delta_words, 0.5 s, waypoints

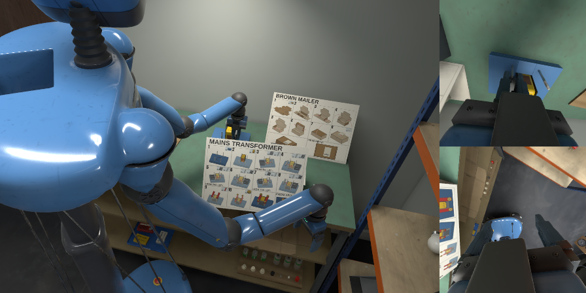R 344 955 628, 0 100 0, 38 0 -93, 94. L 122 987 1230, 1 100 6, -97 0 22, 15. Base. Camera 1936, 3 65 76, 100 -4 0

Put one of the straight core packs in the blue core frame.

R right 0 L down 32 away 1 tipnear 3 tipleft 1 close 15 B500500500
